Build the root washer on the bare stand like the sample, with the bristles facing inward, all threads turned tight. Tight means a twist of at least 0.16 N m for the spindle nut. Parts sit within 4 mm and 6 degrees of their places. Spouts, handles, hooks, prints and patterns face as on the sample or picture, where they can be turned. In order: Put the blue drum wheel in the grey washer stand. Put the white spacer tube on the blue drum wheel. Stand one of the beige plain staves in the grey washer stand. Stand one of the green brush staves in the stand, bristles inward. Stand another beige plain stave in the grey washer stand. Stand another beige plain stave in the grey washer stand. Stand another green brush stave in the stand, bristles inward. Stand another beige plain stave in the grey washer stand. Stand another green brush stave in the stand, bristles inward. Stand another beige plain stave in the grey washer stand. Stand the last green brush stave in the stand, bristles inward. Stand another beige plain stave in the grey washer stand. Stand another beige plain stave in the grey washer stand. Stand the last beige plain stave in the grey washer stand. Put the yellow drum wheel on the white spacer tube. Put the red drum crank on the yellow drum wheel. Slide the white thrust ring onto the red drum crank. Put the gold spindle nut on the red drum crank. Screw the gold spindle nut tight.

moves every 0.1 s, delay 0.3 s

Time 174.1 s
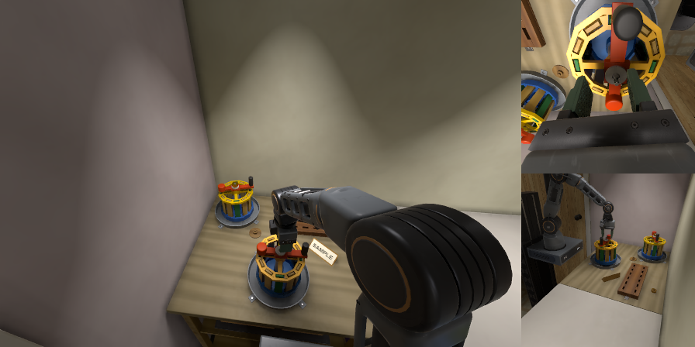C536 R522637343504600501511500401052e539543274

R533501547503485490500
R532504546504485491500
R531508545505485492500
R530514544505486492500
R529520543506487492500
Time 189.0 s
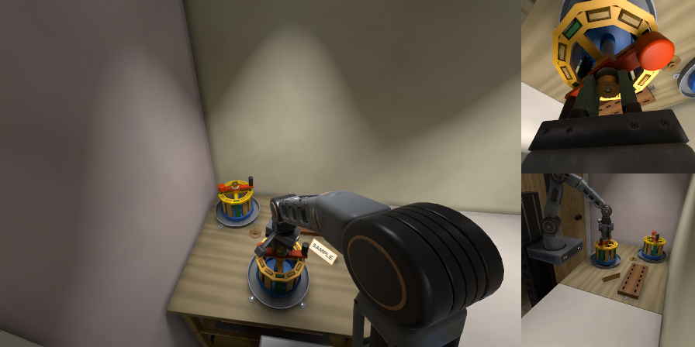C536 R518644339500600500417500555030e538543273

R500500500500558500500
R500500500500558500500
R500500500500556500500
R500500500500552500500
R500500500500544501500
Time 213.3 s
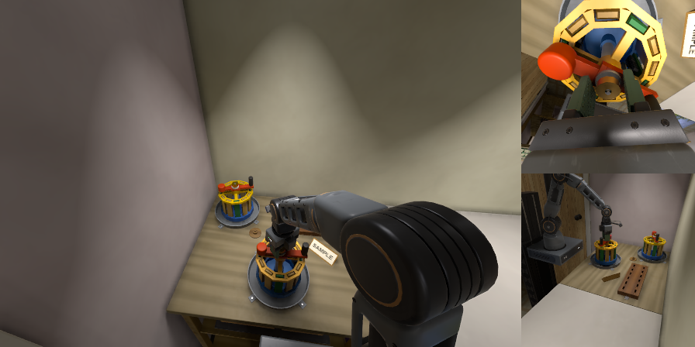C536 R518645339500600500584500555042e538543274

R500500500500452500500
R500500500500445500500
R500500500500443500500
R500500500500443500500
R500500500500442500500
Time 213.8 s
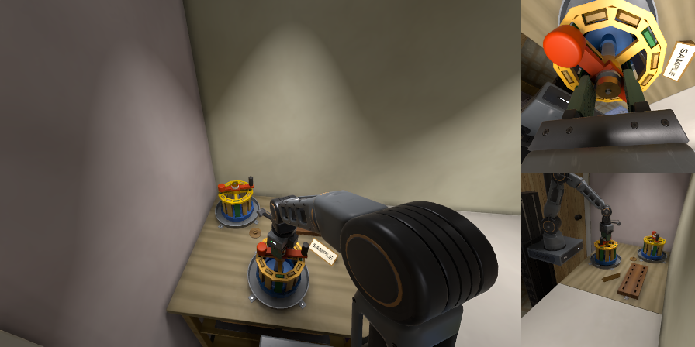C536 R518645339500600500553500585042e538543274

R501500500500442500500
R501500500500442500500
R500500500500442500500
R500500500500442500500
R500500500500442500500
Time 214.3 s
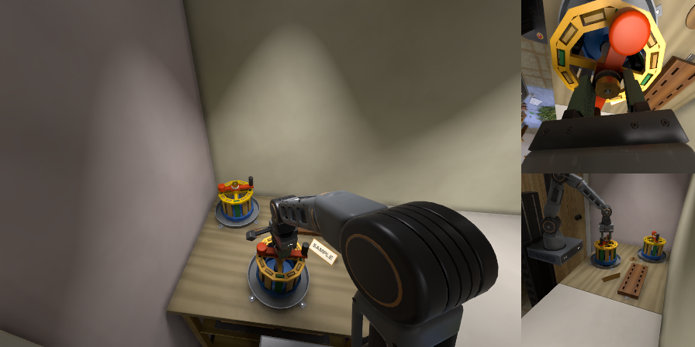C536 R518645339500600500454500589042e538543274

R500500500500443500500
R500500500500443500500
R500500500500442499500
R500500500500442499500
R500500500500442500500
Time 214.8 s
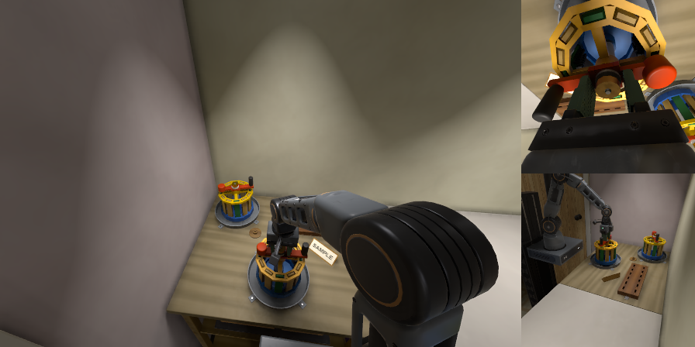C536 R518645339500600500400500505042e538543274

R500500500500442500500
R501500500500442500500
R500500500500442500500
R500500500500442500500
R500500500500442500500
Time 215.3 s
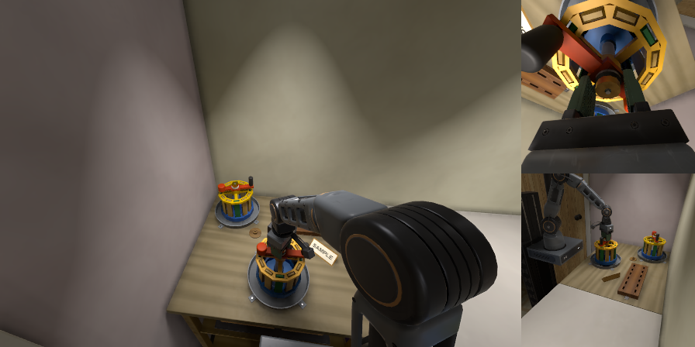C536 R518645339501600500446501416042e538543274

R500500500500442500500
R500500500500443500500
R500500500500447500500
R500500500500455500500
R500500500500473500500
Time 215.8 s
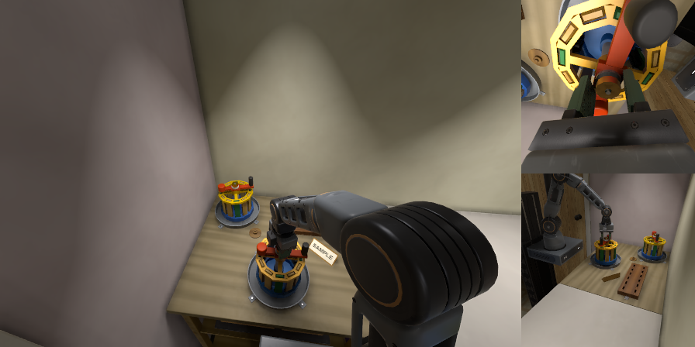C536 R518645339500600500545500411042e538543274

R500500500500490500500
hold
R500500500500500500484
hold
hold
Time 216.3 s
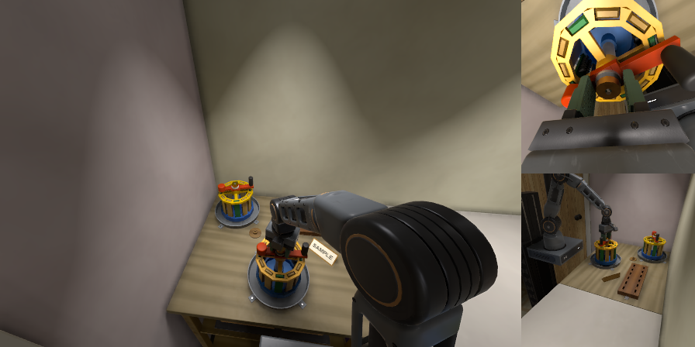C536 R518645339500600500589500455042e538543274

hold
hold
hold
R500499500500503500500
R500499500500516500495
R500499500500531500500
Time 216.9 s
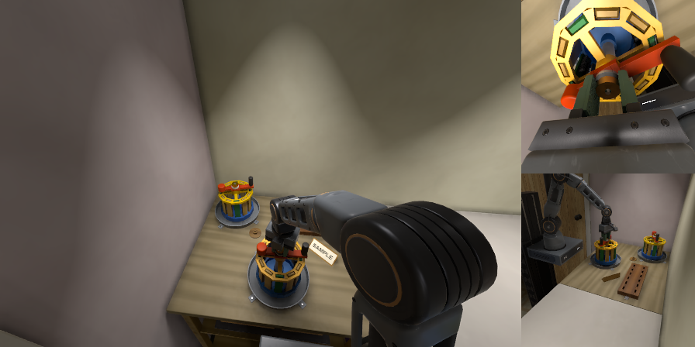C536 R518645339500600500589500455030e538543274

R500500500500545500500
R500500500500553500500
R500500500500556500500
R500500500500558500500
R500500500500558500500
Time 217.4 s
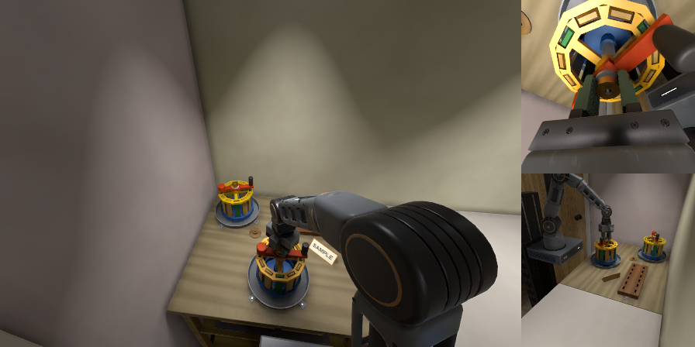C536 R518645339500600500565500424030e538543274

R500500500500558500500
R500500500500558500500
R500500500500558500500
R500500500500558500500
R500500500500558500500
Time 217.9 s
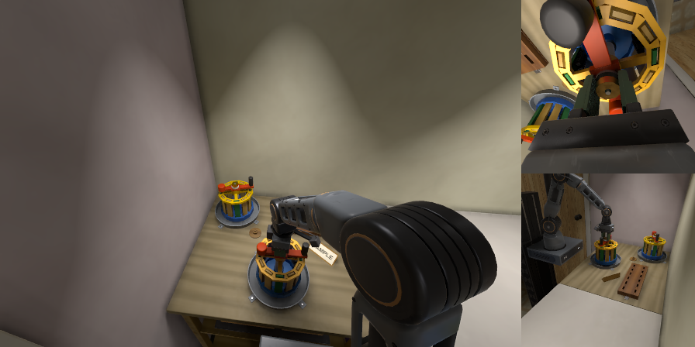C536 R518645339500600500478500402030e538543274

R500500500500558500500
R500500500500558500500
R500500500500558500500
R500500500500558500500
R500500500500558500500
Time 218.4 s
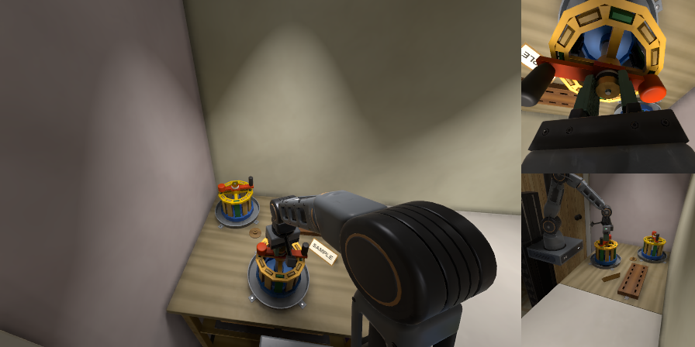C536 R518645339500600500405500470030e538543274

R500500500500558500500
R500500500500558500500
R500500500500558500500
R500500500500558500500
R500500500500558500500
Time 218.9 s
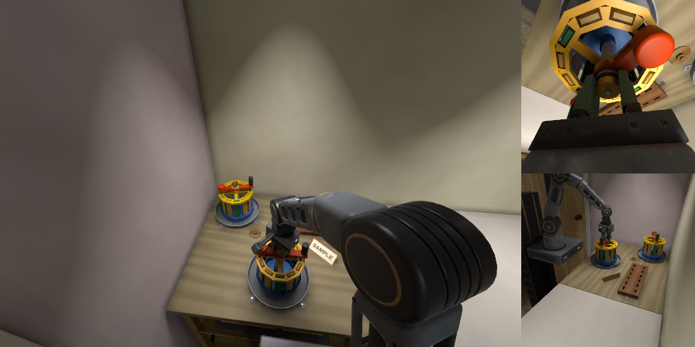C536 R518645339500600500433500574030e538543274

R500500500500558500500
R500500500500557501500
R500500500500552501500
R500500500500542500500
R500500500500525500493
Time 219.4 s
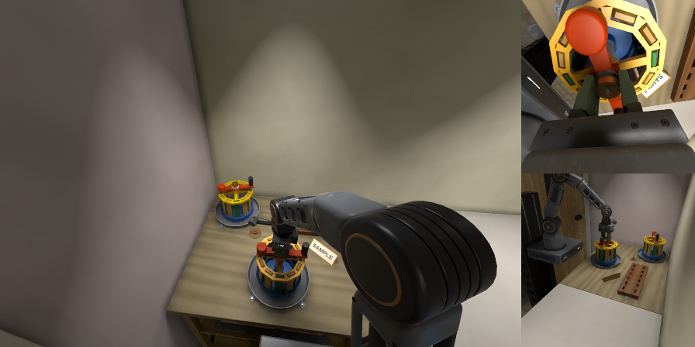C536 R518645339501600500530500596032e538543274

hold
hold
hold
hold
hold
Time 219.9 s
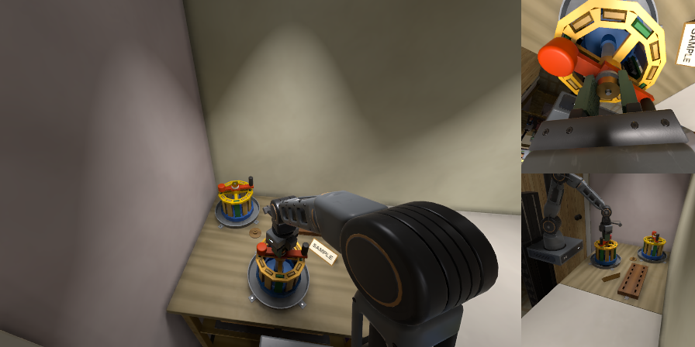C536 R518645339500600501578500563030e538543274

hold
R500500500500501500517
hold
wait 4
R500496500500500500524
R500490500
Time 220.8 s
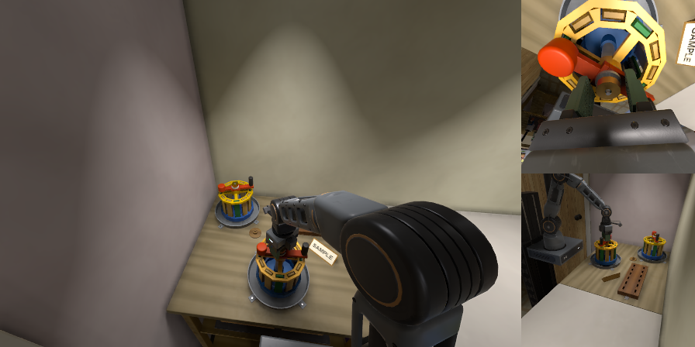C536 R518645339500600501578500562046e538543274

R502479501
R505467501
R510460503
R515459504
R515466505
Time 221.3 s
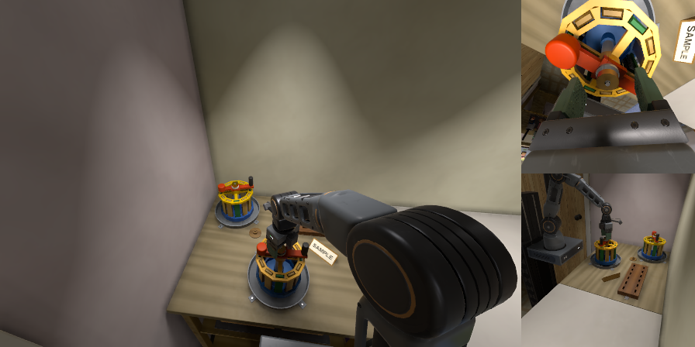C536 R519639339500600501578500562070e539542272

R512476504
R507487502
hold
R501499501
hold
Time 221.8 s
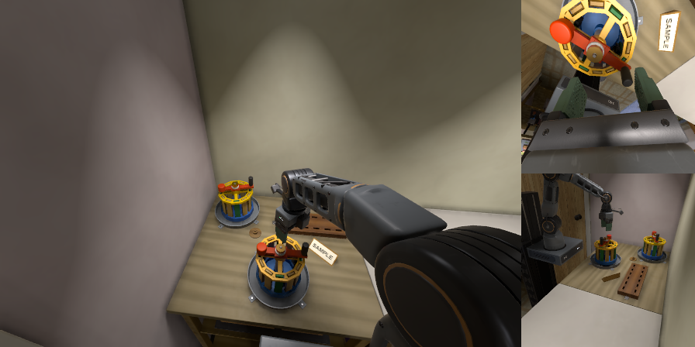C536 R525623341500600501578500562070e542540264

R500500500
hold
hold
hold
hold
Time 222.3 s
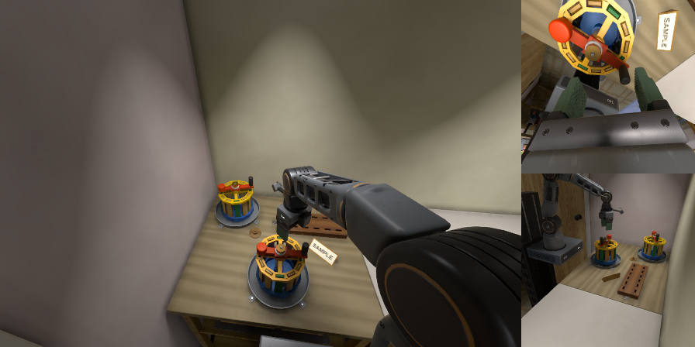C536 R526621341500600501578500562070e542540264

hold
hold
hold
hold
hold
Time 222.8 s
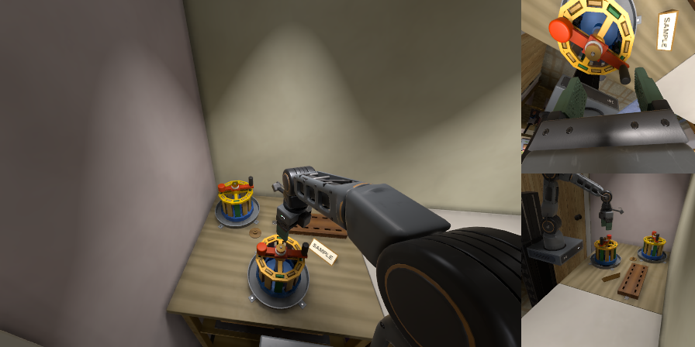C536 R526621341500600501578500562070e542540264

done
